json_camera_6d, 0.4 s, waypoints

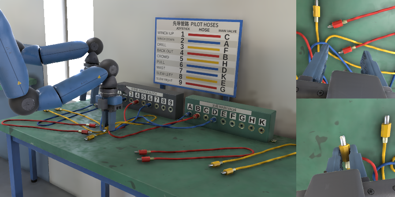R -150 109 1268, -1 98 18, -83 -11 54, 17. L -253 4 1390, -14 98 12, -75 -18 64, 60. Base. Camera 495, 2 -97 -25
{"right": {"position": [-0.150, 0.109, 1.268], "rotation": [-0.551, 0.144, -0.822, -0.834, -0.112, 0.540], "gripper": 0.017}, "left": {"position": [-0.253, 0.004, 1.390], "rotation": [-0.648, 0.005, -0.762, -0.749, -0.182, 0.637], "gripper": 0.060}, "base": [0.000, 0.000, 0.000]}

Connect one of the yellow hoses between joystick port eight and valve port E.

{"right": {"position": [-0.148, 0.086, 1.263], "rotation": [-0.551, 0.215, -0.806, -0.833, -0.074, 0.549], "gripper": 0.000}, "left": {"position": [-0.253, 0.004, 1.389], "rotation": [-0.648, 0.005, -0.761, -0.749, -0.182, 0.637], "gripper": 0.060}, "base": [0.000, 0.000, 0.000]}
